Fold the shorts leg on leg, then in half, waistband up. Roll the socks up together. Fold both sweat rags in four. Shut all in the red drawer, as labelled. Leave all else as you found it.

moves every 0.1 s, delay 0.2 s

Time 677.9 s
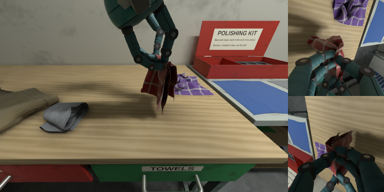C534 R510519310547585522414550490000t500493646i512507645m488506647e555451288 L509520329550586488586450509000t500506644i512491645m488495647e423464287 E500533

hold
hold
hold
hold
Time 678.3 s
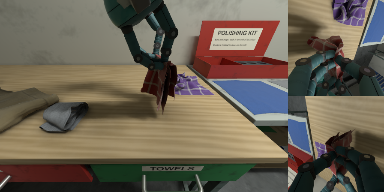C532 R510513310547585523414550490000t500493646i512507645m488506647e554445288 L508515329551585488586450509000t500506644i512491645m488495647e422458287 E500533

hold
hold
hold
hold
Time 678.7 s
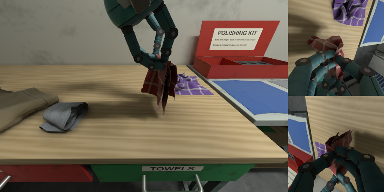C533 R510513310547585522414550490000t500493646i512507645m488506647e554445288 L508515329551585488586450509000t500506644i512491645m488495647e422458287 E500533

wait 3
R500503499 L500502501
R500507499e497497499 L500506501
R500510499e495496498 L499510500
R498511499e495498499 L498511500501500500500
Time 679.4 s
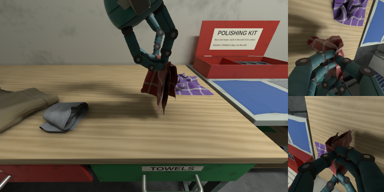C532 R510515310547585522414550490000t500493646i512507645m488506647e554445288 L508516329551585488586450509000t500506644i512491645m488495647e423459287 E500533

R497512499e495502500 L497511501
R497512499 L496511501
R494509499 L494508501
R491509499 L491509501
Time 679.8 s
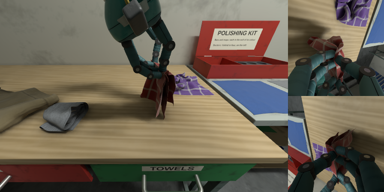C534 R510524309547585522414550490000t500493646i512507645m488506647e552450287 L508526329551585488586450508000t500506644i512491645m488495647e422466288 E500533

R489509499 L488508501
R488509499 L488507501
R488509500 L488507501e492501498
R489509499 L488507501e492501498
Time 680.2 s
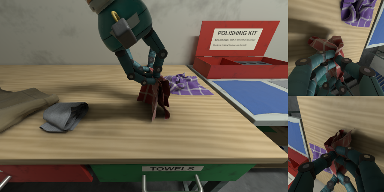C534 R506528309547585522414550490000t500493646i512507645m488506647e548453287 L504529329551585488586450508000t500506644i512491645m488495647e419468287 E500533

R490508499 L489507501e493502498
R489508499 L489507501
R489508499 L489507502
R489508499 L489508501
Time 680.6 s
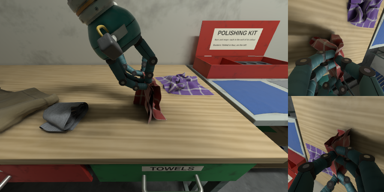C533 R501526310547585522414550490000t500493646i512507645m488506647e543450287 L499528329551585488586450508000t500506644i512491645m488495647e416464286 E500533

R490508499 L489507501
R490508499 L489506501
R492506499 L491505501
R494505499 L494503501
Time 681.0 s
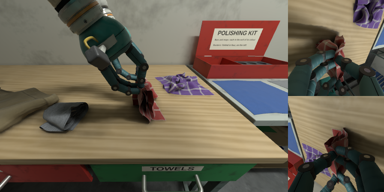C534 R496535309547585522414550490000t500493646i512507645m488506647e538460286 L494537329551585488586450508000t500506644i512491645m488495647e412471284 E500533

R497503500 L496501502
hold
hold
L500499501
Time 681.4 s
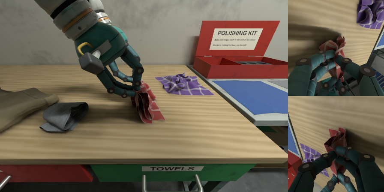C534 R494536310547585522414550490000t500493646i512507645m488506647e536461286 L492538329551585488586450508000t500506644i512491645m488495647e411472284 E500533

hold
R499501499
R497502499 L498500501
R495503498 L495502501
R493505498 L492504501
R491507499 L491505501
R490508499 L490506501
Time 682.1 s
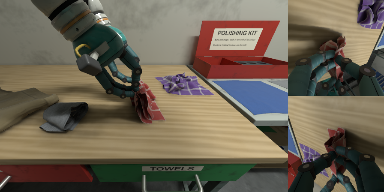C534 R493537309547585522414550490000t500493646i512507645m488506647e535461286 L492538329551585488586450508000t500506644i512491645m488495647e411472284 E500533

R490507499 L490506501
R490507499 L490506501
R491508499 L490506501
R491509498 L490507501
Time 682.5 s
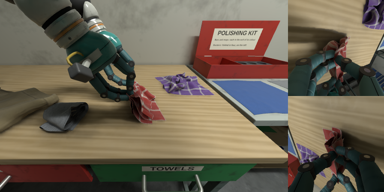C534 R489539309547585522414550490000t500493646i512507645m488506647e531464284 L488541329551585488586450508000t500506644i512491645m488495647e408474283 E500533

R491509499501500501500 L491507501
R491509499 L491507502
R491509499500500501500 L491508502500500501500
R491509499 L491508501
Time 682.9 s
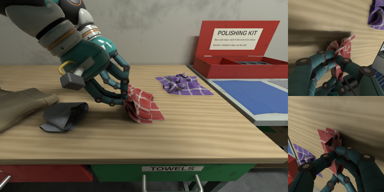C534 R485543309547585523414550491000t500493646i512507645m488506647e526468282 L483545329551585488586450508000t500506644i512491645m488495647e406476281 E500533

R491509499 L492508501
R493508499 L493506501
R495506499500500501500 L495504502
L497502502
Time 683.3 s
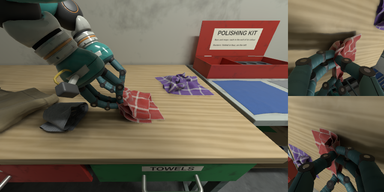C534 R482546309546586523413549490000t500493646i512507645m488506647e523471281 L480548329550586488587451508000t500506644i512491645m488495647e405477281 E500533

hold
hold
hold
R498502499499500501500 L498501501499499502500
R496504499499500502500 L496502501499499503500
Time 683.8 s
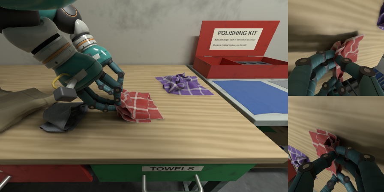C534 R481548309546586523413549490000t500493646i512507645m488506647e522472281 L479550329550586488587451508000t500506644i512491645m488495647e404478280 E500533

R494506499499500504500 L494504502500500504500
R493507499499500505500e501500500 L492505502500500505500
R493507499499500506500 L493506501499500506500
R493508499499500506500 L493506501499500507500
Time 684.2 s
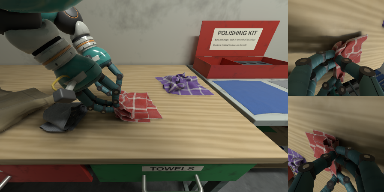C534 R478550309541588522411544490000t500493646i512507645m488506647e522473281 L476552329545588487589456509000t500506644i512491645m488495647e405478281 E500533

R493509499499500507500 L493507502499500508500
R493509499499501509500 L493507502500499508500
R494508499499501510500 L493507502500499510500
R495508499499500510500 L494506502499500510500
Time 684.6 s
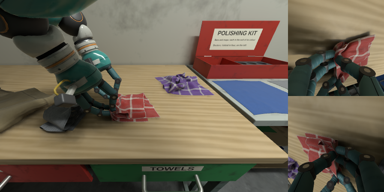C534 R476553309533592521407536489000t500493646i512507645m488506647e524474281 L473555329536592486593465509000t500506644i512491645m488495647e407477282 E500533

R496507499498500509500 L496505501499500509500
R497506499498500507500 L497503502500500507500
L498501502500500504500
hold
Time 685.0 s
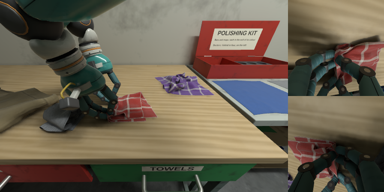C534 R473556310521596519403523489000t500493646i512507645m488505647e529475284 L471558329524596485597478510000t500506644i512491645m488495647e411476284 E500533

R499501498500500501500
hold
hold
hold
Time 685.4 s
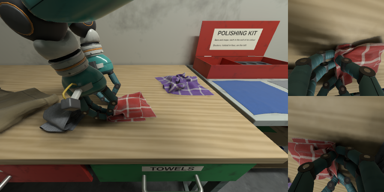C534 R473557310518596519403521489000t500493646i512507645m488505647e531476284 L471558329522596484597480509000t500506644i512491645m488495647e413475284 E500533

R500500500 L500500500
hold
hold
hold
R500500500 L500500500
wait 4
